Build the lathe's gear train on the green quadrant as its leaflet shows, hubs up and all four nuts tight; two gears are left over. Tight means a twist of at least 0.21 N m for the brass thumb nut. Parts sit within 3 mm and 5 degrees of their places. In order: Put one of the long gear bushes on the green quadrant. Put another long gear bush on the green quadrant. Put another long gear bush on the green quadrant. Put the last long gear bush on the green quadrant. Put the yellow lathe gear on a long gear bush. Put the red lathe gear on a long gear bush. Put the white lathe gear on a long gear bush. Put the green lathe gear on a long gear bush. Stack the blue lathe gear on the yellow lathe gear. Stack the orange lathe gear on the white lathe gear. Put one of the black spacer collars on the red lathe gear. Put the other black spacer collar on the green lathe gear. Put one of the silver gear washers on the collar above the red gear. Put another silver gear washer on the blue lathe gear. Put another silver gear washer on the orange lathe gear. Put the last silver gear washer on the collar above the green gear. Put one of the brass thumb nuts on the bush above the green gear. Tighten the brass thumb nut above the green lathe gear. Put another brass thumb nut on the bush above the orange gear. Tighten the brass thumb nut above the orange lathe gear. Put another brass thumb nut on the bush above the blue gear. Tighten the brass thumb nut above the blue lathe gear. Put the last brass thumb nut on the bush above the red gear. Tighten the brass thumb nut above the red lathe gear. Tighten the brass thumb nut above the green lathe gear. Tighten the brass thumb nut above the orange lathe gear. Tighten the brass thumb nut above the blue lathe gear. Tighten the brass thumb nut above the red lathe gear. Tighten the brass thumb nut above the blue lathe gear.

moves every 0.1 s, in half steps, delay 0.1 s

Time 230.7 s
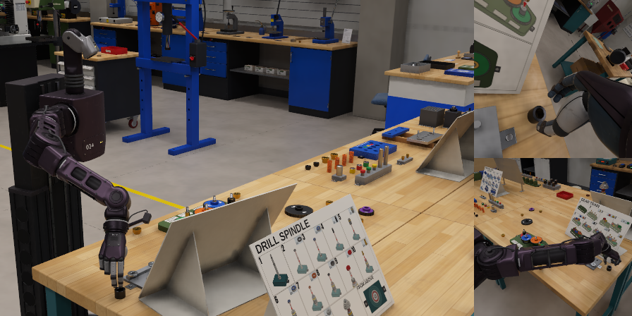C516 R428680605500600500504500400042t513512605i520566605m506566605r492534555l482533550e369610655

R500536504t500503500i500497500m500497500
R500536504t500505499
R500524502t500499500i500501500m500501500
R500514502i500499500m500499500
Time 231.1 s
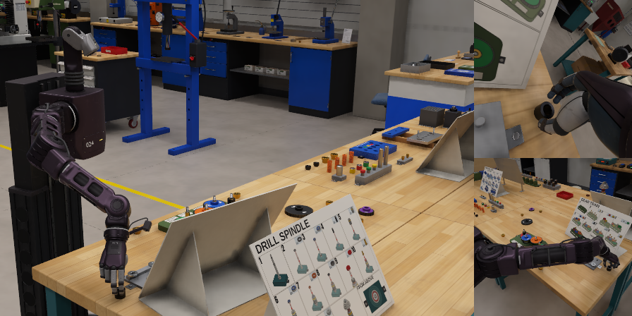C516 R428686605500600500504500400035t513516604i520564605m506564605r492534555l482533550e371612655

R500504502
Rm500499500
hold
Rt500504500i500496500m500495500
hold
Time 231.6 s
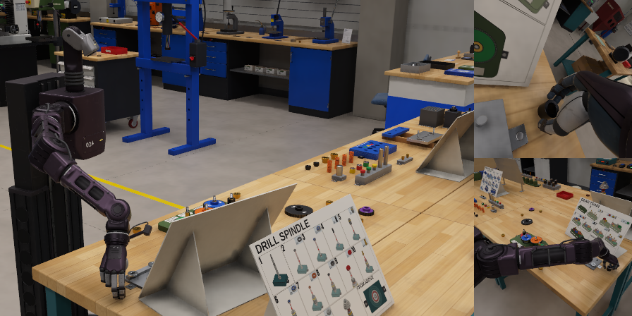C516 R428688605500600500504500400035t513516604i520563605m505563605r492534555l482533550e372613656

Rt500504500i500496500m500495500
Rt500504500i500496500m500495500
Ri500496500m500495500
Rt500499500i500496500m499500500
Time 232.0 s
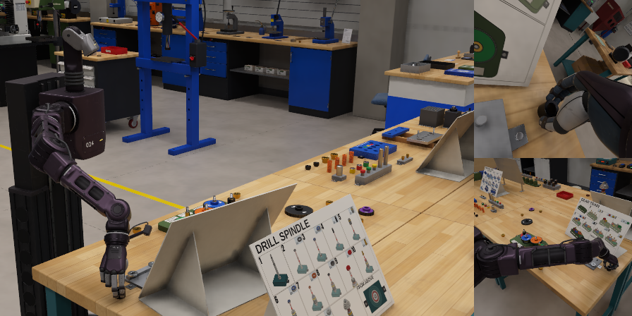C516 R428688605500600500504500400025t513520604i520557605m506557606r492534555l482533550e372613656

Ri500496500m500501499
Rt500501500i500499500m500498499
Rt500507499m500496499
Rt501510498i499499499m500495499r500500498l500500498
Rt501508498
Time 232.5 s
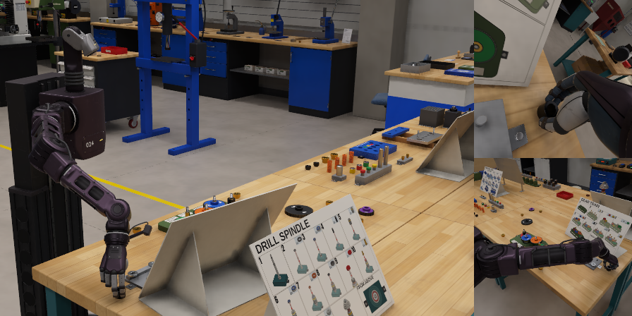C516 R428688605500600500504500400024t513519605i520555605m505556605r492534555l482533550e372613656

Rt501508498i499497499m500495499r500500497
Rt500509498i500496499m500494498l501500498
Rr500500498
Rr500500498l501500498
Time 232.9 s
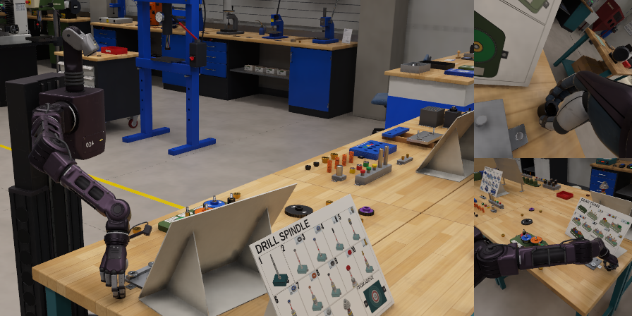C516 R428688605500600500504500400022t513521604i520556605m505556605r492534552l482533548e372613656

Rt500510498i499496499r500500498l500500498
R500494502r499500498
R500486502r499500498l500500498
R500474504500498500500t500511498r500501498l500501498
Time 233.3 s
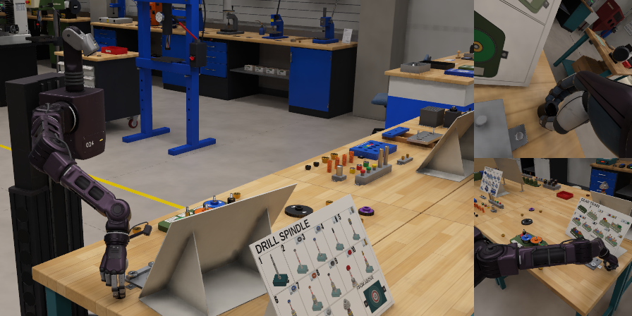C516 R428688605500600500504500400022t513521604i520555605m505556605r492534550l482533545e372613656

R498462504500496500500m500494498
R502448510500492500500r500501499
R503434518500488500500t501513497i499495499m499493498l500501499
R510428539500484500500r499501499
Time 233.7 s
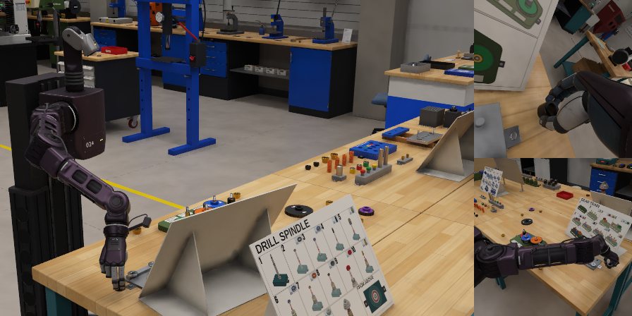C516 R428681606500600500507500400022t513521604i520555605m506556605r492535548l482534543e369609655

R517432563500482500500m500492497
R526446585500480500500m500492497r500501499l500501500
R531466600500478500500
R533480608500478500500
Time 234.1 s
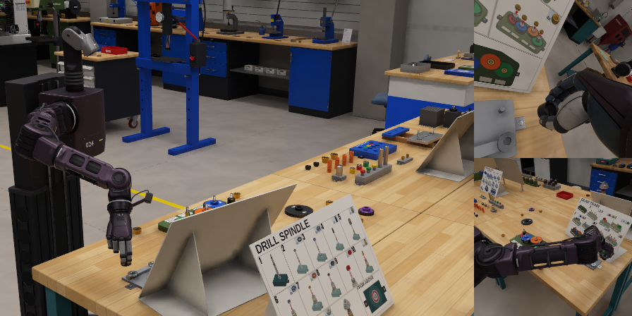C516 R432668617501600500519500402022t513521604i520555605m505556605r491536547l482535543e363603653

R533488610502480500500
R533490610502480500500e526484507
R535490610502478500500
R535490610500478500500
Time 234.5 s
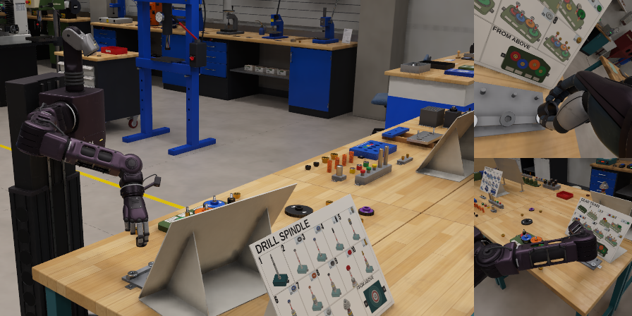C516 R438665638501600500533500406022t513521604i520555605m505556605r492536547l482535543e365600654

R533490608500478500500
R533490610500478502500
R533488610502480502500e555478523
R533488610502480500500e561466531
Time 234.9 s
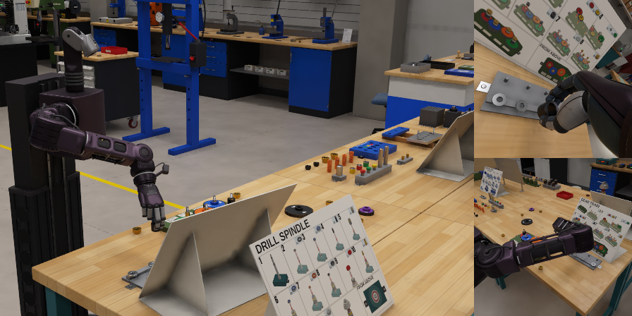C516 R445664660500600499548499412022t513521604i520555605m505556605r492536547l482535543e374598657

R533488608500478500500e562458537
R531490608500478500500e564462543
R533490608500478500500e566472547
R533490608500480500500e565468555
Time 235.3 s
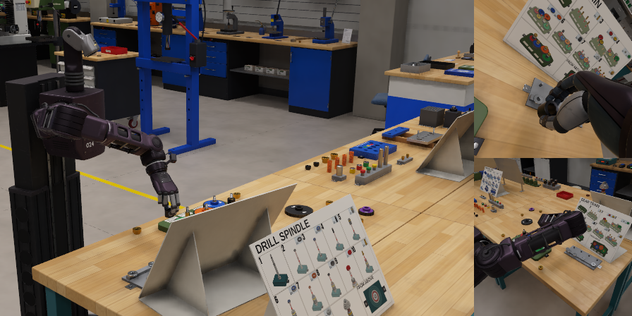C516 R453661685500600500562500421022t513521604i520555605m505556605r492536547l482535543e391589667

R533490608500480500500e563470559
R529496602502480500500e557484557
R528506591502482500500
R521516569500486500500
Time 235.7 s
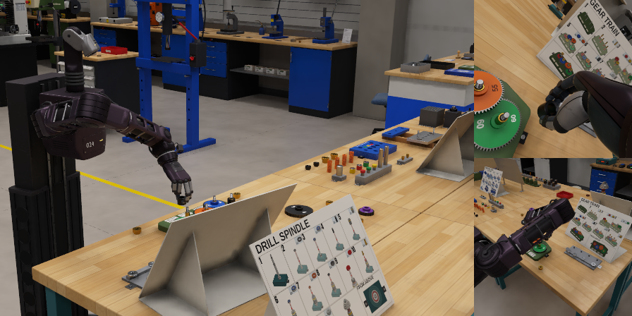C516 R459660703500600500571500430022t513521604i520555605m505556605r492536547l482535543e401585676

R512524543500490500500
R503522520500494500500
R500512506t500512497
hold
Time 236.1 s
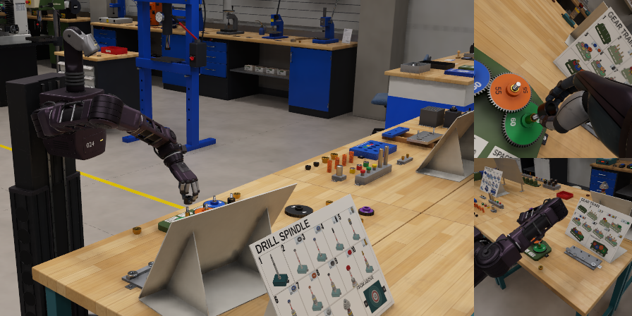C516 R463665713500600500576500435022t513521604i520555605m505556605r492536547l482535543e407588682

hold
hold
R498500504
R498504504
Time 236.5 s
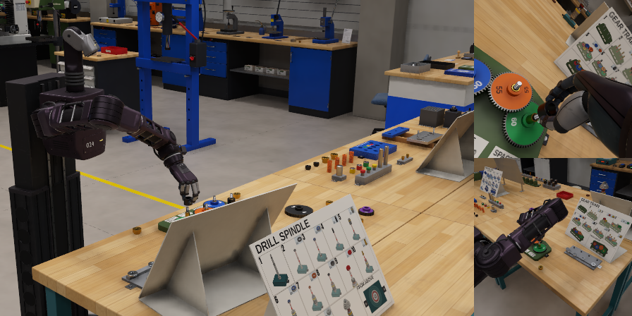C516 R463665713500600500576500435022t512521604i520555605m505556605r492536547l482535543e407589682

R496506504
R496506504
R496506504
R498508504
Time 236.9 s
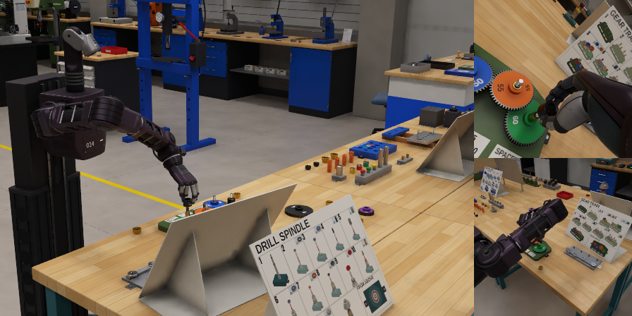C516 R462666713500600500576500435022t512521604i520555605m505556605r492536547l482535543e407589682

R500510504
R500510502
R500510502
R498510502
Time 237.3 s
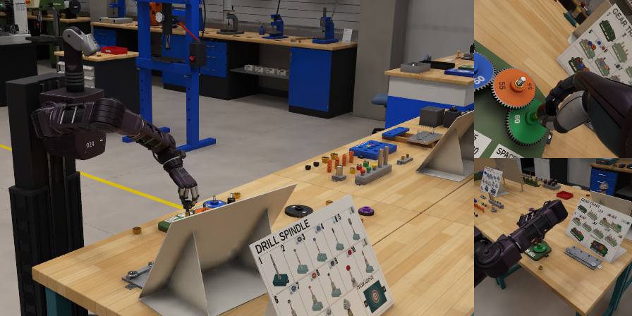C516 R462669713500600500576500436022t512521604i520555605m505556605r492536547l482535543e408591682

R498510504
R498510504
R500510502
R500510502
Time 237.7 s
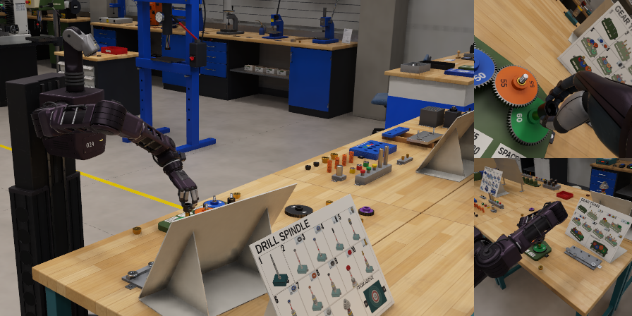C516 R462671714500600500576500435022t512521604i520555605m505556605r492536547l482535543e408592682

R500510502
R498510504
R498510502
R500510502
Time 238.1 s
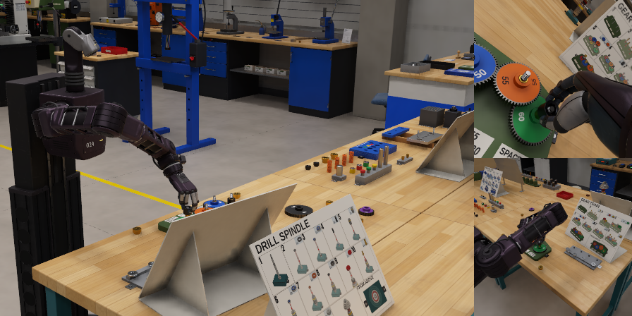C516 R462673714500600500576500435022t512521604i520555605m505556605r492536547l482535543e409594682

R500510502
R500510502
R498510502
R498510502
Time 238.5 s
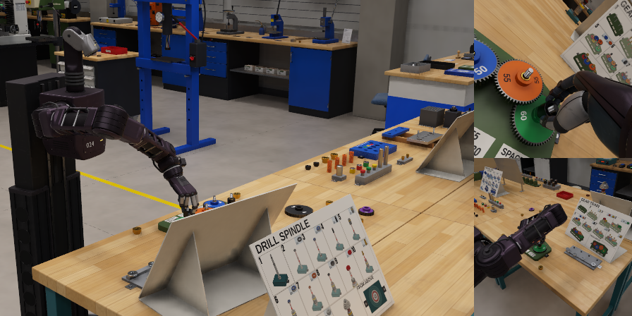C516 R462676713500600500576500435022t512521604i520555605m505556605r492536547l482535543e409596682

R500510502
R500510502
hold
R498502502
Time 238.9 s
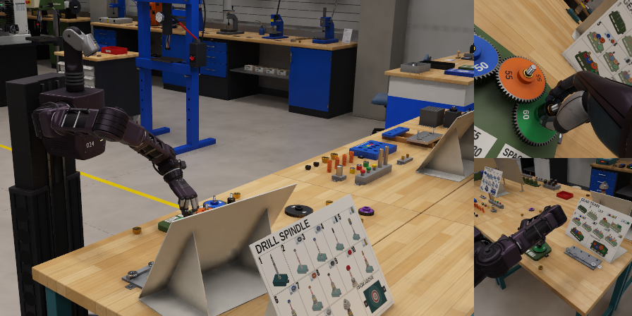C516 R462678713500600500576500435022t512521604i520555605m505556605r492536547l482535543e410597682

R498502502
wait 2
Rt499506499i500498500m500496499
Rt500499500i500499500m500499500
Rt500498500i500502500m500502500
Rt500496500i500504500m500504500
Rt500495500i500507500m500507500r500500501l500500501
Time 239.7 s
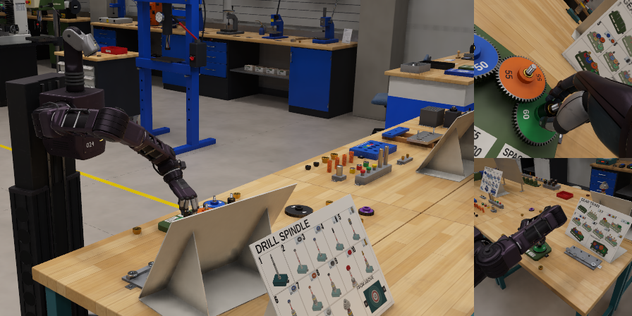C516 R462678713500600500576500435025t512519605i520556605m505557605r492536547l482535543e410598682

Ri500506500r500497503l500500503
Rt500498500r500498505l500499503
Rr500499503l501498505
Rr500500502l500499503
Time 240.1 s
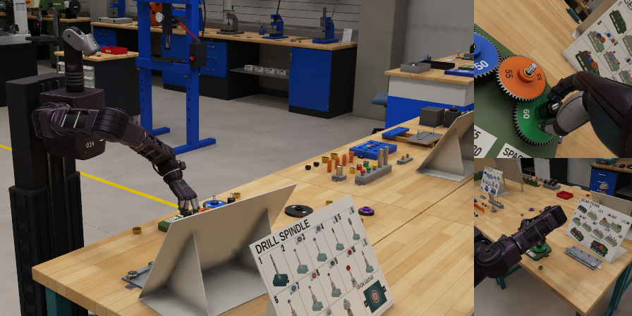C516 R462678713500600500576500435036t512515605i520563605m505563605r492534551l482535546e410598682

Rr500500502
Rl500500501
Rr500500502
Rr500500502
R500496504l500500501
R500482504r500500502
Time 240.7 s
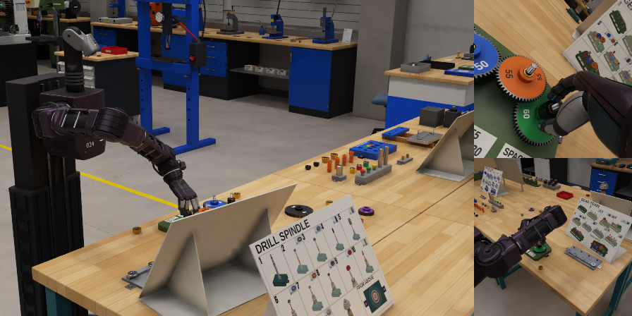C516 R462678713500600500576500435036t512515605i520563605m505563605r492534554l482534549e410598682

R500462502t500497500i500504500m500503500
R498436500l501499501
R498420494i500503500
R498428464
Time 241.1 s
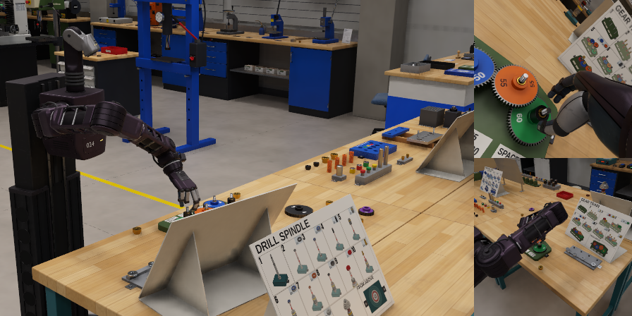C516 R462667713500600500576500435041t512512605i520566605m505566605r492533556l482533550e407590681

R498450428e448466457
R497480402500498500500e441486447
R499504394e442508447
R499516390e441532443
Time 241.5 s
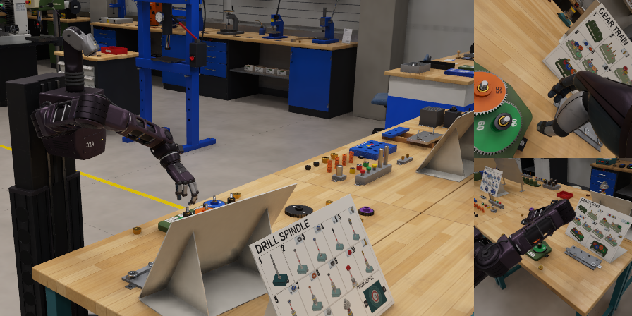C516 R461661698500600500577500436042t512512605i520567605m505566605r492533556l482533550e399586674

R497522392e446542449
R497528396e450548456
R499538402e456550464
R498552420
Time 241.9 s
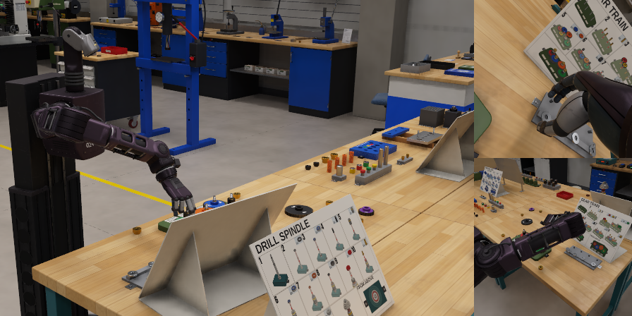C516 R461666675500600500577500436042t512512605i520567605m505566605r492533556l482533550e388594664

R499562444500500498500
R499556472
R498542490
R500522500
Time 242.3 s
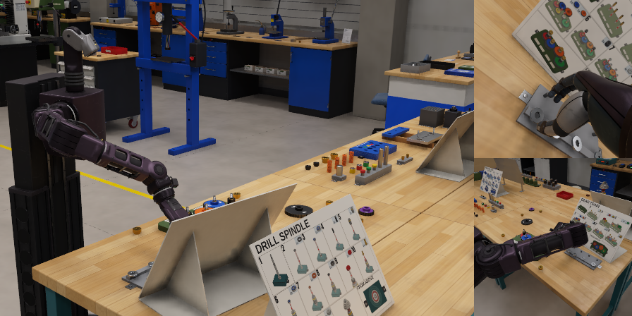C516 R461678665500600501577500436042t512512605i520567605m505566605r492533556l482533550e384603661

hold
hold
R498498504
hold
R498506504t501504500i500499500m500498500
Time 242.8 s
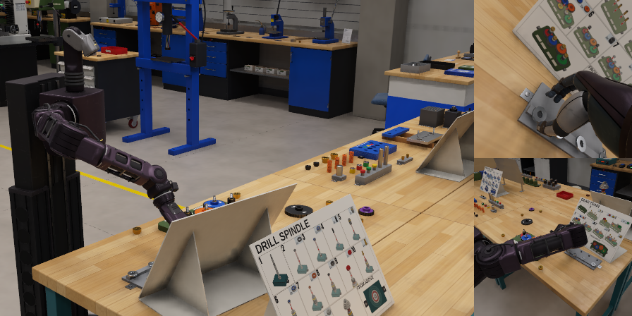C516 R461680664501600500577500436042t512512605i520567605m505566605r492533556l482533550e385604661

R498520504500500502500t501509499i500496500m500496499r500500498l500500498
R498530504t500503500i500499500m500499500r500500499l500500499
R498526502t500506499i500496500m500497499r500500499
R498520502t500498500i500499500m500499500r500500501l500500501
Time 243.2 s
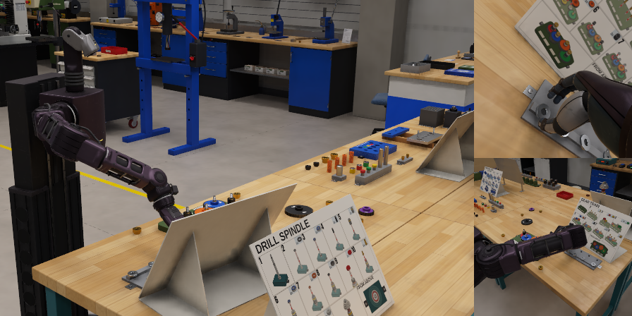C516 R461683665500600501577501436033t513518604i520564605m505564605r492533555l482533549e386606661

R498514502t500498500
R500508502
hold
R500500502
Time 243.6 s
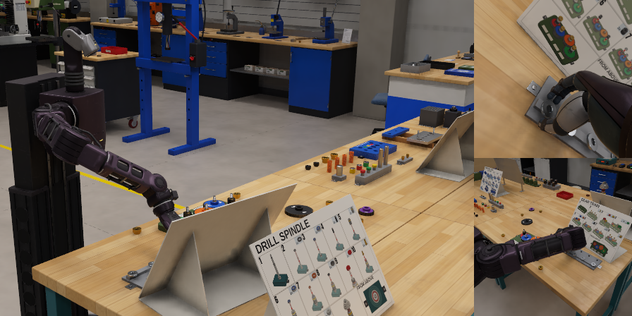C516 R461687665500600501577501436034t513516604i520563605m505563605r492533556l482533550e386608662

Rt500504500i500495500m500496500
hold
Rt500504500i500495500m500496500
Rt500504500i500495500m500496500
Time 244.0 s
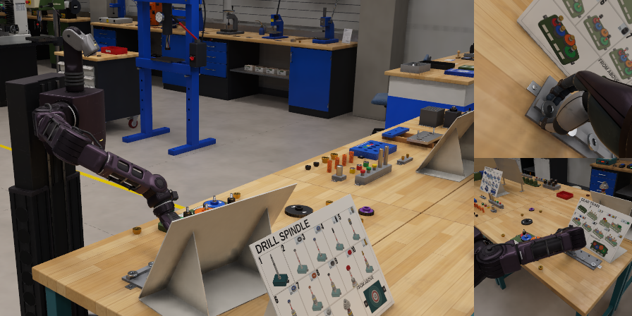C516 R461687665500600500577501436027t513519604i520559605m505559605r492533556l482533550e387609662

Ri500495500m500496500
Rt500499500i500497500m500496500
Rt500502500m501500500
Rt501508498i499497499m500499499r500501498l500500499
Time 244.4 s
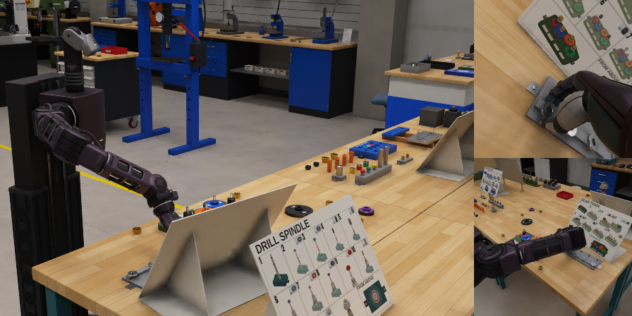C516 R461687665500600500577501436024t512519605i520556606m505556605r492533556l482533550e387609662

Rt501511498m500498499r500500497l500500498
Rl501500498
Ri500495499m500495499r500500498l501500498
Ri500494498r500500498l501500498
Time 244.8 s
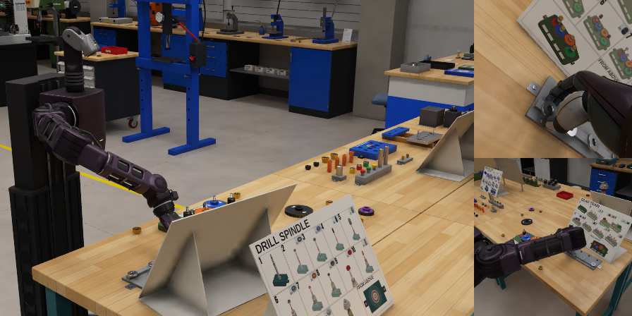C516 R461687665500600500577501436022t513522604i520557606m505557605r492533553l482533548e387609662

Rr500500498l500500498
hold
R498494502t501509498r500500498l500500498
R498484502
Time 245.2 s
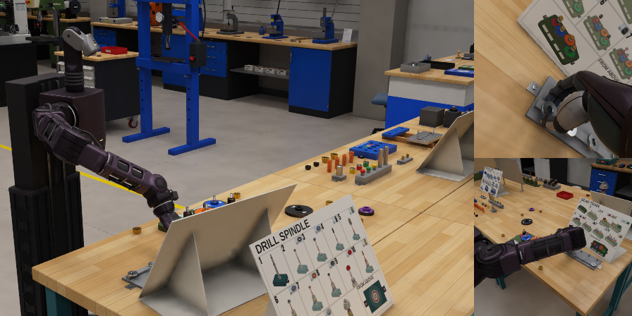C516 R461687665500600500577501436022t513521604i521555605m505556605r492533551l482533546e386608662

R500474504
R500464504498498500500i499496499r500501498l500501499
R504450510
R507432520500496500500
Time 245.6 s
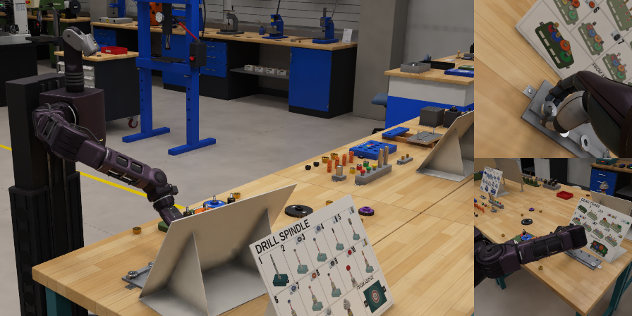C516 R461681665500600500578500437022t513521604i520555605m505556605r492534549l482533544e386606661

R516426543500494500500e508454508
R525434565500494500500r499501499l500501499e525458519
R536450586500494500500e543468530
R539470598500494500500
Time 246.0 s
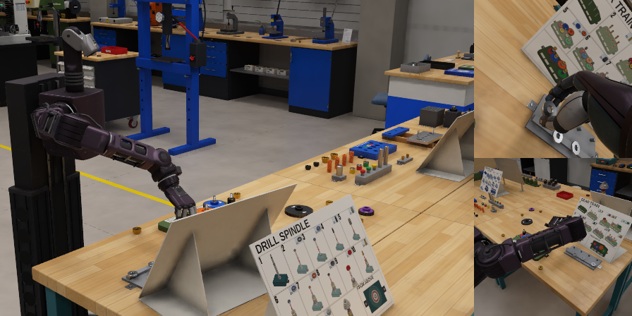C516 R465668674500600500580500440022t513521604i520555605m505556605r492535548l482534544e387598663

R541484602500494500500
R541490602500494500500
R541492602500494500500
R541492604500492500500
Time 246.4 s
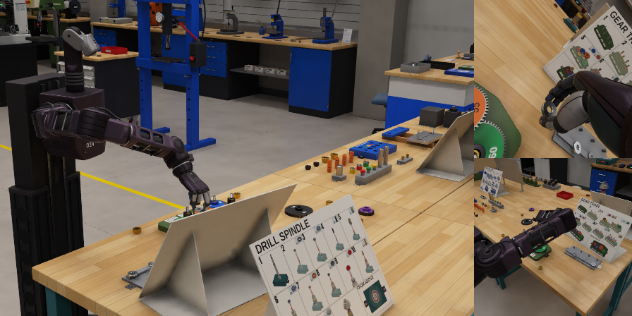C516 R474665695500600500582500443022t513521604i520555605m505556605r491535547l482535543e399596672

R541492604500494500500
R541492602500494500500
R541490602500494500500
R541492602500492500500
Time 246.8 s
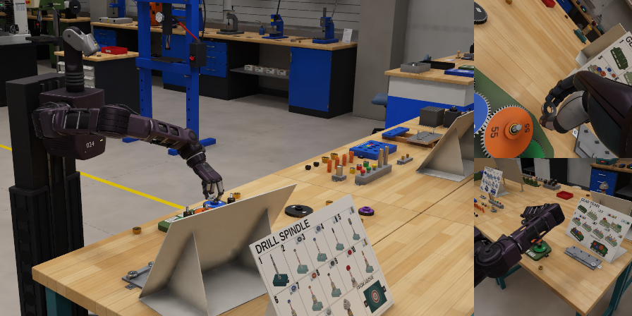C516 R483663715499600500585500447022t513521604i520555605m505556605r491535547l482535543e412596685

R541492604500492498500
R541494604500494498500
R539498598500494498500
R534508590500494498500e528538575
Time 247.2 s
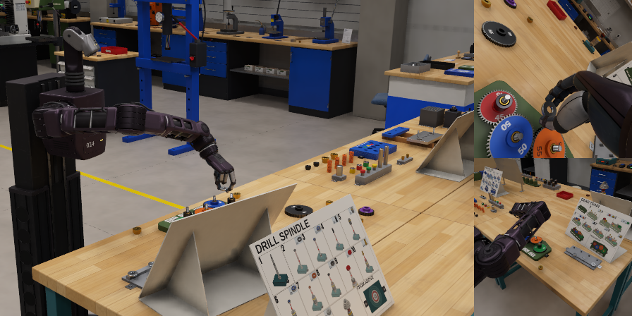C516 R491662736499600500587500451022t513521604i520555605m505556605r491535547l482535543e421598701

R525518565500496498500e521550557
R512526537e511550531
R505522514500498500500
R500512504
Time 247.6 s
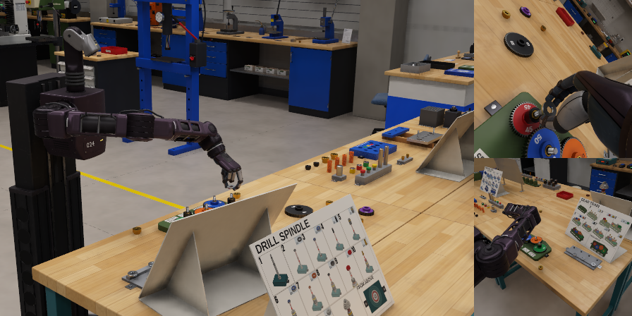C516 R496666748499600500588501453022t513521604i520555605m505556605r491535547l482535543e425607714

hold
R498498502500500498500
hold
hold
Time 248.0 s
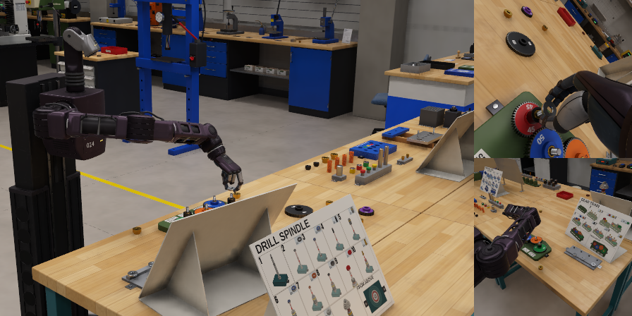C516 R496667748500600500589500454022t513521604i520555605m505556605r491535547l482535543e425608714

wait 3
R496500500
hold
hold
R498498502
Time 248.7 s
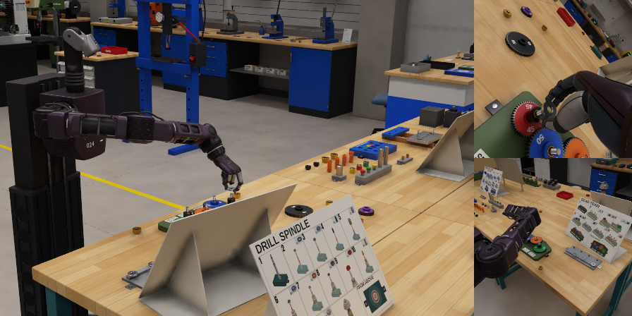C516 R496667748500600500589500454022t513521604i520555605m505556605r491535547l482535543e425608714

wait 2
R500504502498500502500
R500508504496500502500
R500510504494500502500
R500510504494500502500e500528508
R498508502e500532502
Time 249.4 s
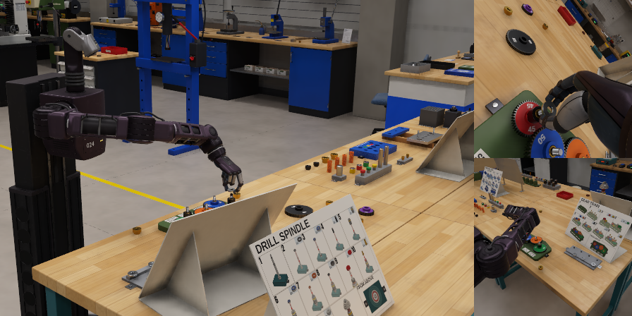C516 R496669748499600498589500454022t513521604i520555605m505556605r491535547l482535543e426609715

R498508500e500520500
R498506500e500506500
R498506502500500500500e500502502
hold
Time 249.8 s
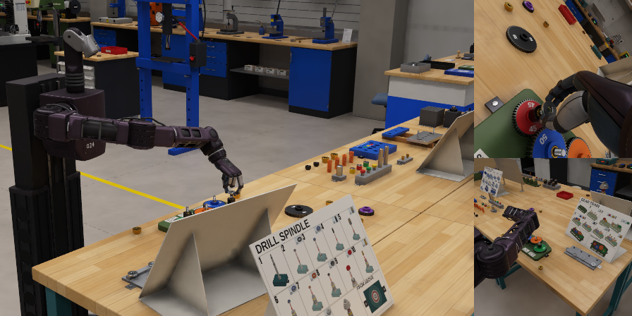C516 R496670748498600496589500454022t513521604i520555605m505556605r491535547l482535543e426613716

hold
hold
Ri499496500m500495498r500501499
hold
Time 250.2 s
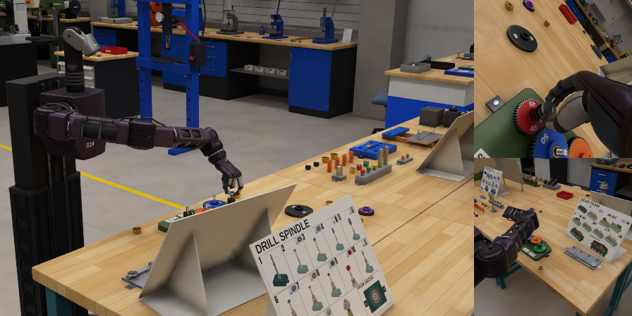C516 R496671748498600496589500454022t513521604i520555605m505556605r491535547l482535543e426614716

R498500502
R498504502
R498510502e498520500
R498510502e498522500
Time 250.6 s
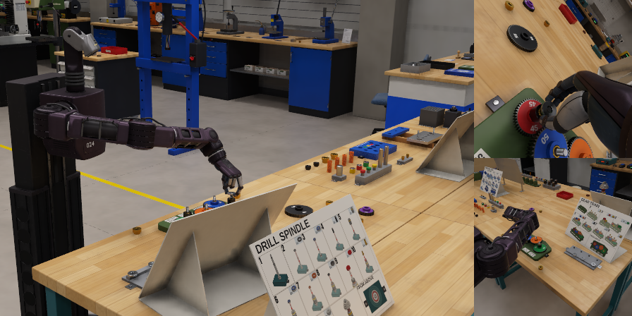C516 R496671748498600496589500453022t513521604i520556606m505556605r491536547l482535543e426614716

R498510500t501508498i500497499m500496498e498518498
R498510500i500496499
R498510502r500500501
R500508502i499496499
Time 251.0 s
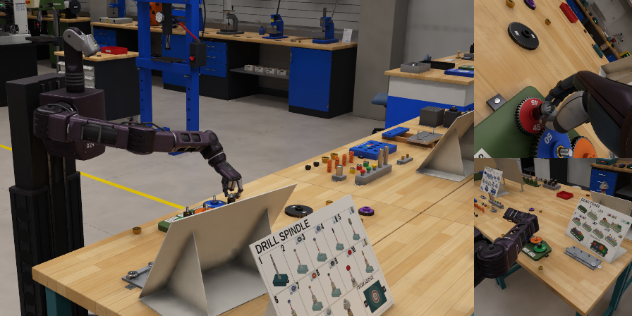C516 R496674748498600496589500454022t513521604i520556606m505556605r491536547l482535543e425618716

R500508502
hold
hold
Rt500509498m500495499
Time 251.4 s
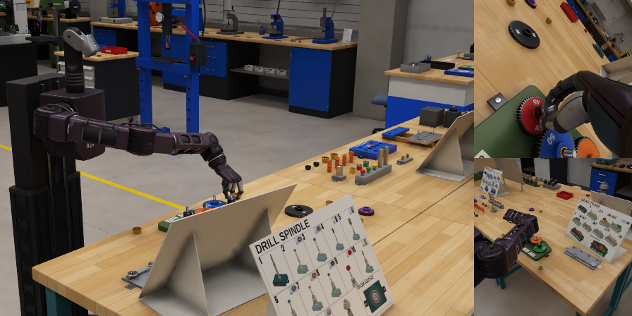C516 R496675748498600496589500453022t513521604i520556606m505556605r492536548l482535543e425618716

hold
Rr500500499
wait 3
Rt500507498m500496498
Rt500503500i500499500m500499500
Rt500499500i500501500m500501500
Rt500497500i500503500m500503500
Rt500495500i500505500m500505500
Rt500494500i500507500m500506500r500498502l500499503
Rt500497500m500504500r500498505
